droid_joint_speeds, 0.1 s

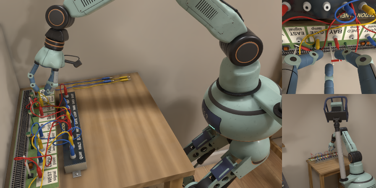R joints 11 33 74 19 43 -83, 655 -85 125, 38 12 -92, 44 85 29, 26, tips 0 -21 147, 18 11 146, -18 11 147. Torso joints 193. Base. Camera 557 744 612, -24 -80 -55, -96 29 0

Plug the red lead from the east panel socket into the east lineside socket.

[-0.02, 0.01, 0.11, 0.12, -0.12, -0.62, 0.82, 0.000, 0.000, 0.000, 0.000, 0.000, 0.000, 0.000, 0.000, 0.000, 0.000, 0.000, 0.000, 0.00]
